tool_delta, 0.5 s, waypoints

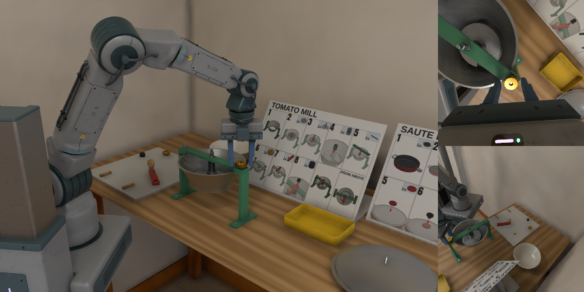R 60 470 1097, 0 100 1, 100 0 4, 43. Camera 656, 0 36 93, 100 0 0

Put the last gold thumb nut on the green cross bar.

R572463454500500469500
